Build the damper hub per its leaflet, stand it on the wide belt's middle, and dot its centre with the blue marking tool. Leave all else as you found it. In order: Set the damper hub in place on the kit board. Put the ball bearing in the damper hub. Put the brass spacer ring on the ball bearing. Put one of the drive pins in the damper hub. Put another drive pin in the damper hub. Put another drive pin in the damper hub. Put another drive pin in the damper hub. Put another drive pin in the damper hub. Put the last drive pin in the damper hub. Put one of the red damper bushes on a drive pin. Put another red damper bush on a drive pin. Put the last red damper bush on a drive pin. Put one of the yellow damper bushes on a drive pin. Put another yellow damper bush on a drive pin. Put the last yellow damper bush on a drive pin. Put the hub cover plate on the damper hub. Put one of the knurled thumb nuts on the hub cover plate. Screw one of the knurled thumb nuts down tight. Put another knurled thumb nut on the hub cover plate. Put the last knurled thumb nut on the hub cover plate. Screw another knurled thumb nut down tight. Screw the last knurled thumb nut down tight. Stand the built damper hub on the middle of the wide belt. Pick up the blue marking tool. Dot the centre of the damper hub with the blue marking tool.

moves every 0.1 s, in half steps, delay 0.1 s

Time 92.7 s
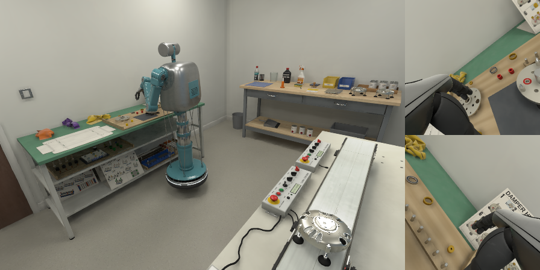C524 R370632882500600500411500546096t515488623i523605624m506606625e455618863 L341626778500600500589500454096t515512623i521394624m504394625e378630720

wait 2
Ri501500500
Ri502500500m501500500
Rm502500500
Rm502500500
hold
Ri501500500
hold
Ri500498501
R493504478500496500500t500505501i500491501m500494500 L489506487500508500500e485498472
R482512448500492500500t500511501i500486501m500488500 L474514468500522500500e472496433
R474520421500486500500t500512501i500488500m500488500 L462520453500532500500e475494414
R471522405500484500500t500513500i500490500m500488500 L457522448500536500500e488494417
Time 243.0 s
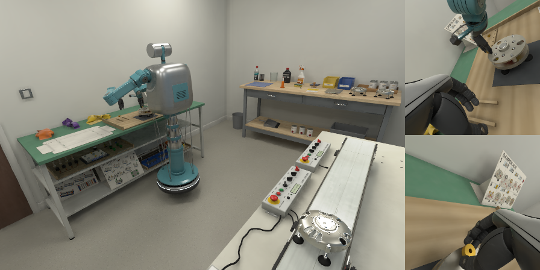C524 R325656819499600500510500599020t514528624i524562625m506564625e390591822 L293641758500600500506500400034t515478624i524429625m507429625e313594666

Rt500498500i500503500m500502500
Rt500497500i500503500m500503500
R500500500t501496500i500506500m500504500
hold
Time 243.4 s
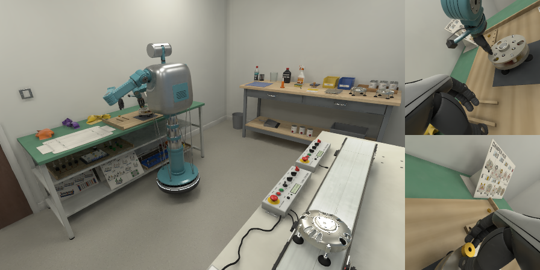C524 R325656819500600500519500598026t514526624i524565625m506567625e387591817 L293641758500600500506500400034t515478624i524429625m507429625e313594666

Rm500502500
R500498500m500501500
R500498500500490500500m500501500
R499498502500450500500
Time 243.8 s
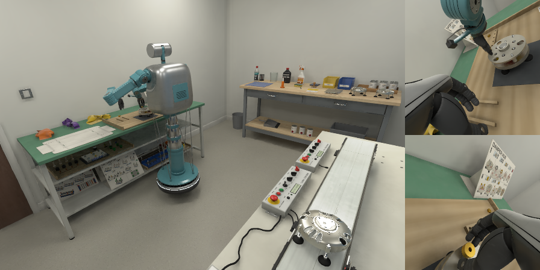C524 R325656819500600500518500598032t515523624i524570625m506570625e387591817 L293641758500600500506500400034t515478624i524429625m507429625e313594666

R500500500500410500500
R502502501500392500500e561502594
R502500501500388500500
R500500500500386500500
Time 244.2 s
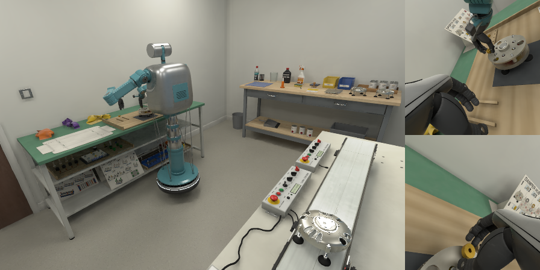C524 R325656819500600500455500589032t515523624i524570625m506570625e396591831 L293641758500600500506500400034t515478624i524429625m507429625e313594666

R500500500500386500500e558466574
R502500501498386499500
R502500501498392499500e535452546
R500500500497412501500
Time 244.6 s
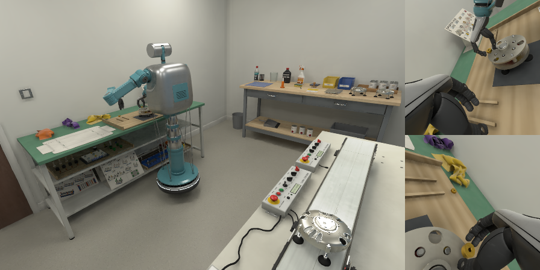C524 R325656819501600501404501526032t515523624i524570625m506570625e408585846 L293641758500600500506500400034t515478624i524429625m507429625e313594666

R497498501497432501500
R497498501497440501500
R499498502498444499500t500503500i500497500m500496500
R498498504500448500500t500504500i500496500m500495500
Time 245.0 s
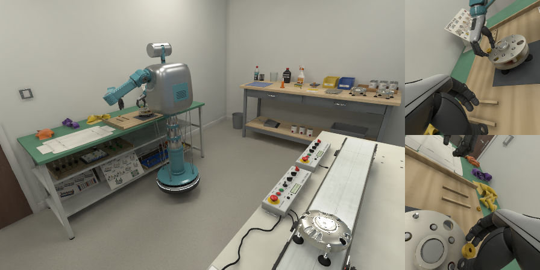C524 R325656818500600500403500475032t515523624i524570625m506570625e409576850 L293641758500600500506500400034t515478624i524429625m507429625e313594666

R496498503499450502500t500504500m500495500
R498500499499450502500t500504500i500496500m500495500e506548492
R501500498500450500500t500499500i500496500m500495500e504558484
R500500500501438498500i500496500m500495500e488560467
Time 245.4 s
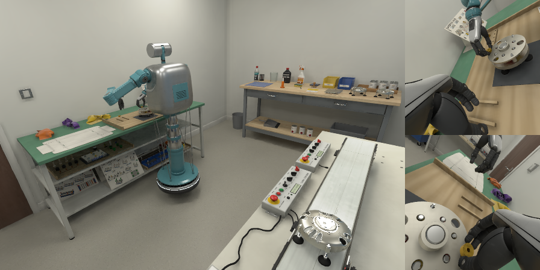C524 R325656819500600500419500442022t515527624i524565625m506564625e408579849 L293641758500600500506500400034t515478624i524429625m507429625e313594666

R499500502500422500500i500496500m500495500e460552443
R501502498500420500500t500503500i500499500m500499499
R504502497500452500500t501508499i499498499m500498498
R503502499500494500500t501512498i499496499m500497498
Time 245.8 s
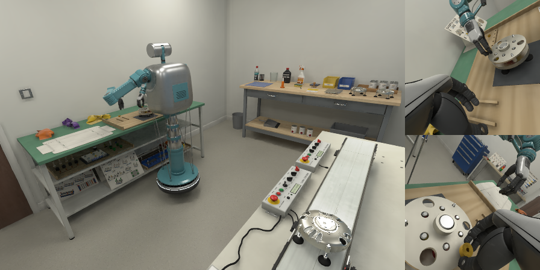C524 R325656818500600499458499409020t515526624i524563625m506560625e401589838 L292641758500600500506500400034t515478624i524429625m507429625e313594666

R501502503503542499500t501509498i499497499
R501502503503576499500
R502500501500580500500t501508498
R502500501499572502500t501509498i499496499m499495498
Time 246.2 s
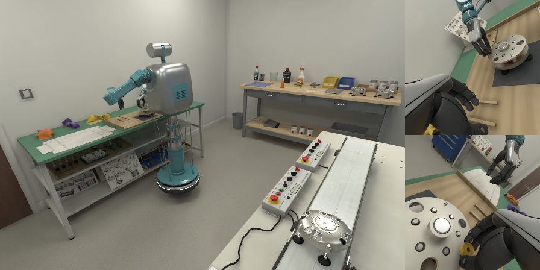C524 R325656819501600501430501429018t514529624i523563625m507561625e406589843 L293641758500600500506500400034t515478624i524429625m507429625e313594666

R500502500499566502500e521468529
R503500499499564502500t502509498
R503500499500564500500
R501502498498564499500
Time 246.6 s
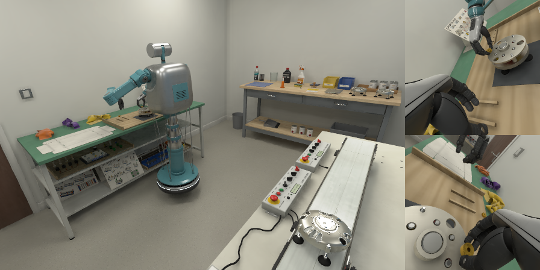C524 R325656819500600500405500470018t514529624i523563625m506561625e412584850 L293641758500600500506500400034t515478624i524429625m507429625e313594666

R499502497500566500500
R499502497500582500500
R499500497500600500500
R499500497500612500500e463544446
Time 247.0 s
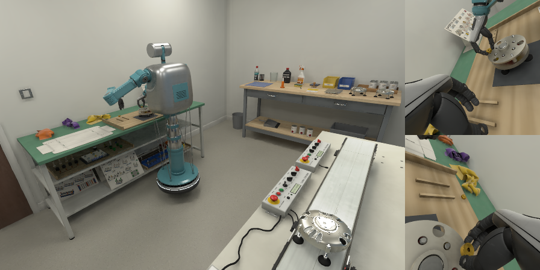C524 R325656819500600500403500525018t514529624i523562625m506561625e412590848 L293641758500600500506500400034t515478624i524429625m507429625e313594666

R499500497500614500500
R499500497502614501500
R499500497500614500500e432514410
R499502497501614498500t501504499i500499499m500498499e422484409
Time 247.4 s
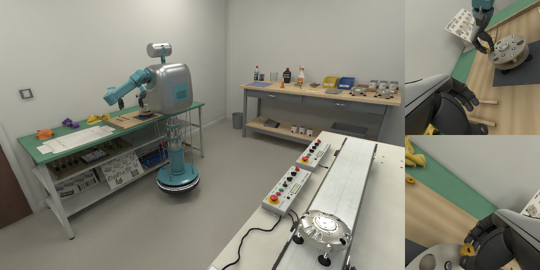C524 R325656819499600500453500588018t513528624i523562625m506561625e403598834 L293641758500600500506500400034t515478624i524429625m507429625e313594666

R497500496501614498500t501500500i500501500m500501500e419464405
R497500496501582498500t501499500i500502500
R499500497501536498500t501498500i500502500m500501500
R504500497t500498500i500503500m500501499
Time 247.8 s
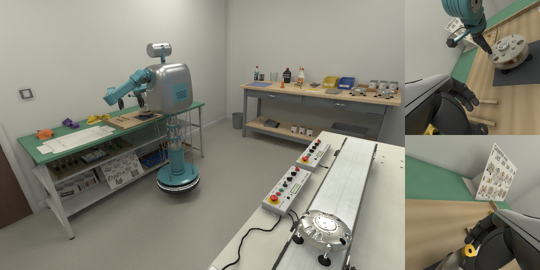C524 R325656819499600501518500598021t513527624i523563625m506563625e389594817 L292641758500600500506500400034t515478624i524429625m507429625e313594666

Rt500496500i500504500m500503499
Rt501497500i500505501m500507500
Ri500504500
Rt501499500
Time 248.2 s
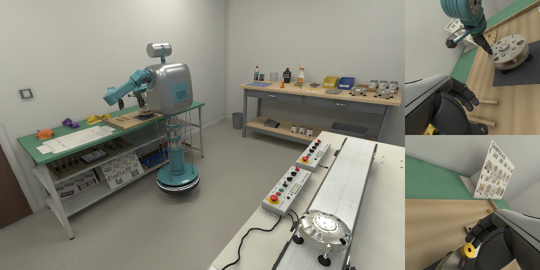C524 R325656819500600501519500598030t514524624i523568625m506568625e388594816 L292641758500600500506500400034t515478624i524429625m507429625e313594666

Rt501500500m501501500
R502502501i501501500
hold
hold
hold
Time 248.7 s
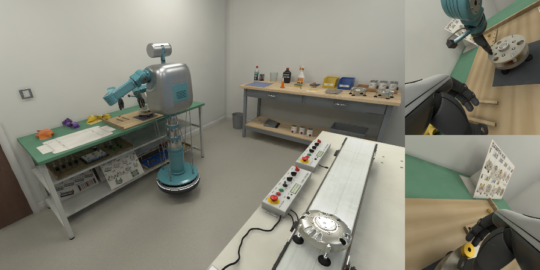C524 R325656819500600500519500598032t515523624i524570625m507571625e389594816 L293641758500600500506500400034t515478624i524429625m507429625e313594666

R500498500500454500500e524498549
R500500500500408500500
R504502502500388500500
R502500501498386499500e560478597
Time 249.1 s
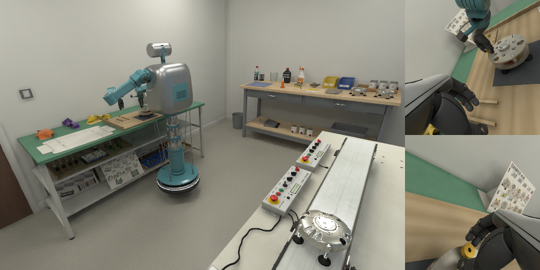C524 R325656819500600501477499597032t515523624i524570625m507571625e393594825 L292641758500600500506500400034t515478624i524429625m507429625e313594666

R500500500498386499500
R499500497498386499500e557466576
R501498498497386501500
R502498501497390501500e535452550
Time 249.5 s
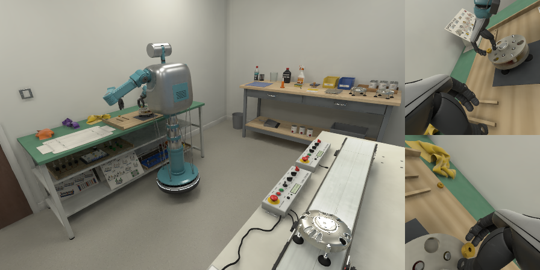C524 R325656819501600501412500548032t515523624i524570625m507571625e406589843 L293641758500600500506500400034t515478624i524429625m507429625e313594666

R499498502499410502500
R497498501499430502500e496448516
R500498500498440499500
R499498502498444499500t500502500i500499500m500498500
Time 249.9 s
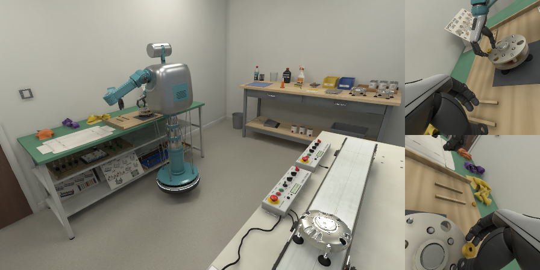C524 R326656818500600501401500487032t515523624i524570625m507571625e409579850 L293641758500600500506500400034t515478624i524429625m507429625e313594666

R498498504499448502500t500505500i500496500m500496500
R496498503499452502500m500496500
R498500499500452500500t500504500i500496500m500496500e509546491
R501500498500450500500t500504500i500496500m500496500
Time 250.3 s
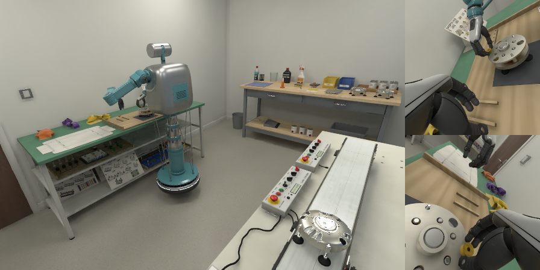C524 R325656819500600500413500451024t515527624i524567625m507567625e407575850 L293641758500600500506500400034t515478624i524429625m507429625e313594666

R502500501500440500500t500499500i500496500m500496500e494560472
R497500501500424500500i500496500m500496500e471562448
R500502500500418500500i499501500m500498500
R504502497500444500500t500505499i499499499
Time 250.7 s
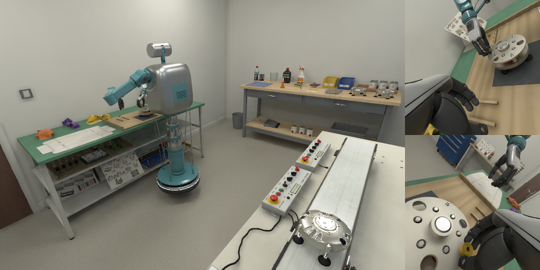C524 R325656819500600499445499416021t515527624i524563625m507562625e405588843 L293641758500600500506500400034t515478624i524429625m507429625e313594666

R503500499500484500500t501510498i499497499m500498499
R501500503503534499500t501512497i499496499m500497498
R501502503503572499500t501506499i500498500m500498499
R502500501500582500500t501506499i500497500m500497499
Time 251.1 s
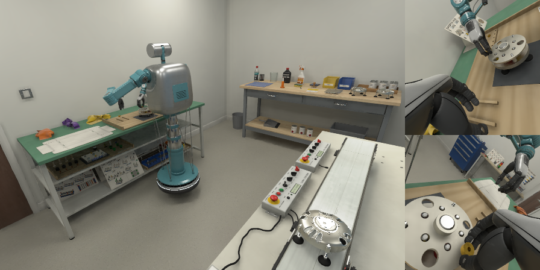C524 R325656819500600500444501417019t515530624i524564625m507563625e402589840 L293641758500600500506500400034t515478624i524429625m507429625e313594666

R500500500499574502500t501507499i500496499
R500500500499566502500t501508498i499495499m499495498e521468529
R501500498500562500500t502511497i499495498
R503500499500562500500
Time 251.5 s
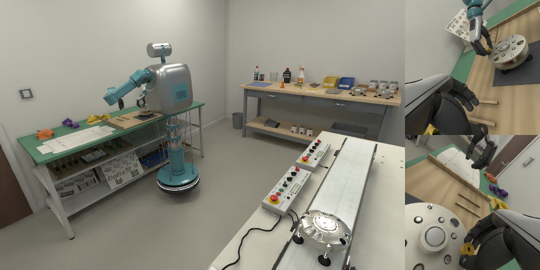C524 R325656819500600500410500457018t515529624i524563625m506563625e411585849 L293641758500600500506500400034t515478624i524429625m507429625e313594666

R501500498500566500500t502511497i499494498m500494498
R501500498499568502500
R500500500499578502500
R498500499500596500500
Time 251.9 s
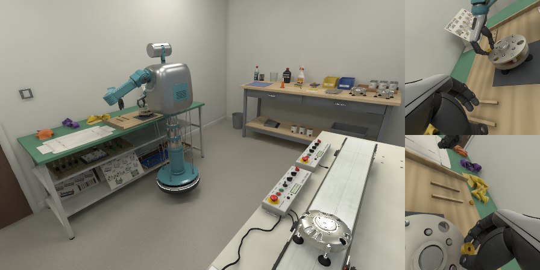C524 R326656819500600500400500504018t514530624i524563625m506563625e413587850 L293641758500600500506500400034t515478624i524429625m507429625e313594666

R498500499500610500500e464542449
R498500499500614500500
R498500499500614500500
R500500500500614500500e434522411
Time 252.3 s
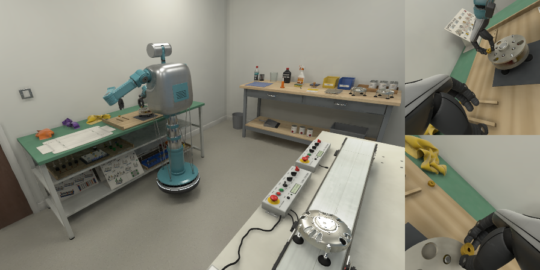C524 R325656819500600499433500574018t514529624i524562625m506562625e407596840 L293641758500600500506500400034t515478624i524429625m507429625e313594666

R501500498501614498500t501506499i499498500m500498499e426496409
R500500500501614498500t501500500i500501500m500501500e420470408
R501500498501590498500t500499500i500501500e437466422
R501500498501546498500t501499500i500502500m500501500
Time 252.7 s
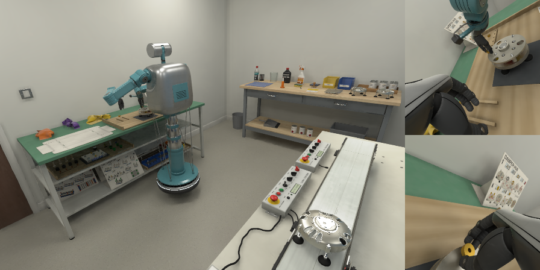C524 R325656819499600500508500600020t514528624i524563625m506563625e392596821 L293641758500600500506500400034t515478624i524429625m507429625e313594666

Rt501498500i500503500m500501500
R503500499t501497500i500503500m500502500
Rt501496500i500505500m500506500
hold
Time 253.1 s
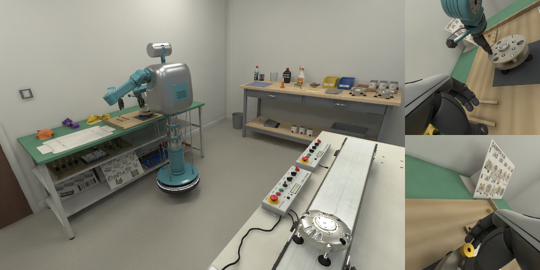C524 R325656819500600500519500598026t515525624i524566625m506565625e388593816 L293641758500600500506500400034t515478624i524429625m507429625e313594666

Rt500499500i500503500
R500500500500476500500
R498500499500432500500
R499500502500398500500e551492597
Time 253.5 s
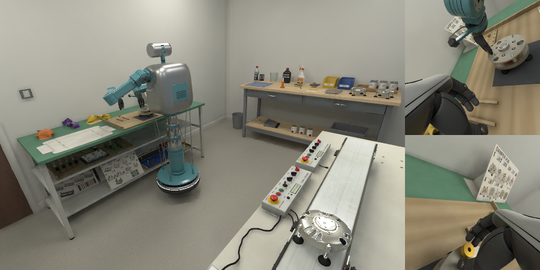C524 R325656819500600500506500600032t515523624i524570625m506570625e390594818 L292641758500600500506500400034t515478624i524429625m507429625e313594666

R502500501500388500500
R503500499498388499500
R500500500498386499500e559468581
R500500500500386500500
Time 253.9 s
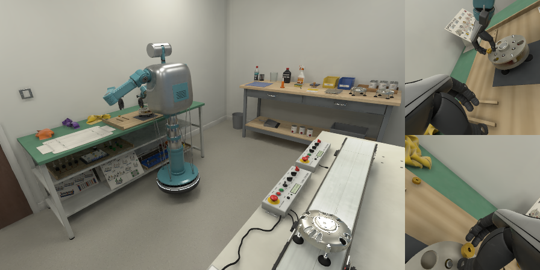C524 R325656819500600500431500573032t515523624i524570625m506570625e401591837 L293641758500600500506500400034t515478624i524429625m507429625e313594666

R502498501498386499500e543454556
R500498500498398499500
R496496503497422501500e504450522
R497498501497438501500e490448511
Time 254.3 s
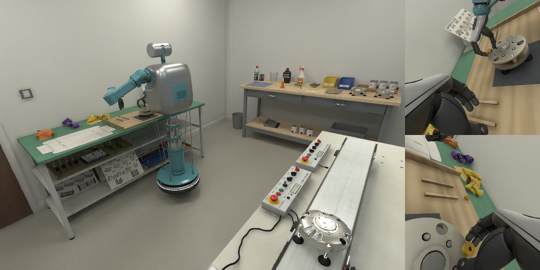C524 R326656818501600501400501503032t515523624i524570625m506570625e410582849 L293641758500600500506500400034t515478624i524429625m507429625e313594666

R499498502497444501500
R498498504499446502500t500506500i500496500m500495500
R495498504499450502500
R496498503500452500500t500505500m500495500
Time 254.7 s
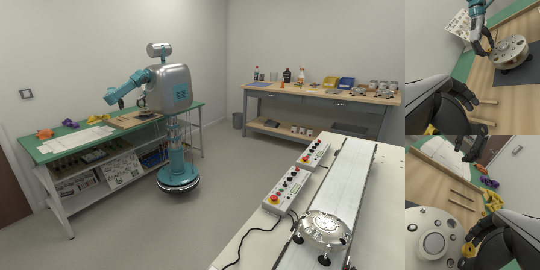C524 R326656819500600500407500463027t515526624i524568625m506568625e407573850 L293641758500600500506500400034t515478624i524429625m507429625e313594666

R498500499500452500500t500504500i500496500m500495500e510554489
R500500500500450500500t500499500m500495500
R500500500500436500500i500496501m500495500e486560463
R500500500500418500500t500503499i499500500m500499499e458554439
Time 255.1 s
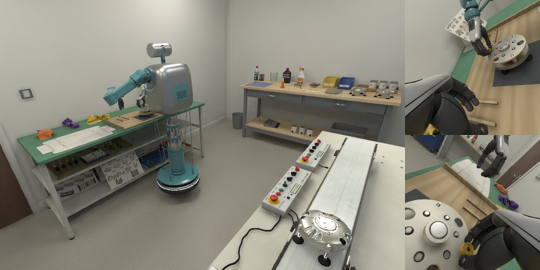C524 R325656819500600500427500432021t515528625i524565625m506563626e407582848 L293641758500600500506500400034t515478624i524429625m507429625e313594666

R503502499500426500500t501509498i499499499m500498498
R504502497500458500500t501512497i499496498m500496498
R503502499502504501500t501512497i500495498m500495498
R502502501503550499500
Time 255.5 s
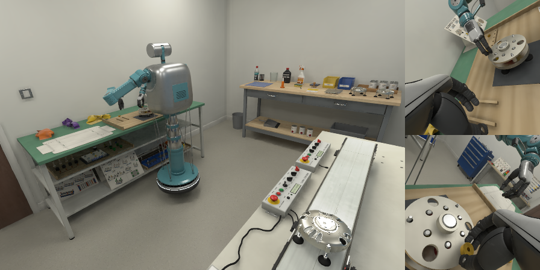C524 R325656819500600499459499409018t515529624i523564625m506561625e399589837 L292641758500600500506500400034t515478624i524429625m507429625e313594666

R502500501503578499500
R503500499500580500500i499496499
R501500498499572502500e534472538
R501500498499566502500
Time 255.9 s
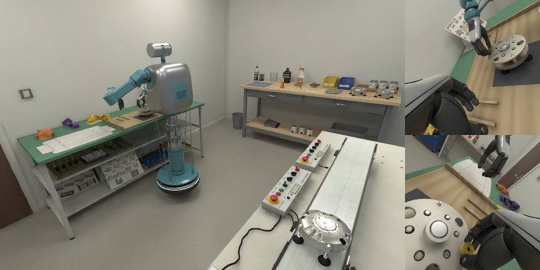C524 R325656819501600501420501441018t514530624i524564625m506562625e409588846 L293641758500600500506500400034t515478624i524429625m507429625e313594666

R502500496499564502500
R502500496497564501500
R502500496497564501500e505514498
R502502496500568500500
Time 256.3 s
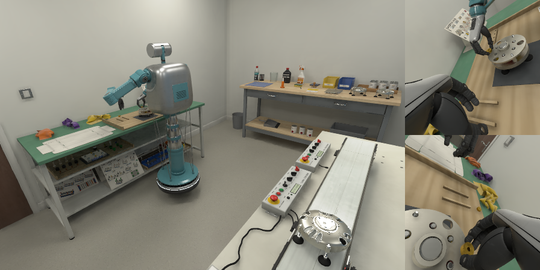C524 R325656819500600500401500484018t514530624i524564625m506562625e412585850 L293641758500600500506500400034t515478624i524429625m507429625e313594666

R499502497500584500500
R499500497500602500500
R499500497502612501500e457542444
R498500499502614501500
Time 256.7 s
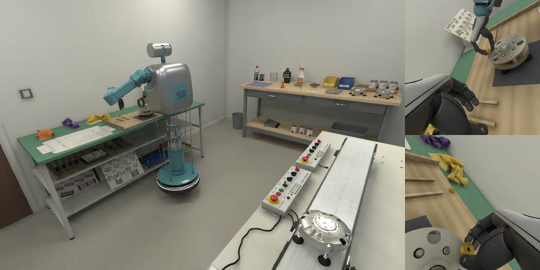C524 R326656819500600499412501548018t514530624i524564625m506562625e411592845 L293641758500600500506500400034t515478624i524429625m507429625e313594666

R498500499502614501500
R498500499501614498500t503509498i500497500e433514408
R499502497501612498500t501504499i500499500m500499499e423482410
R498500499501608498500t501500500i500501500m500501500e426466409
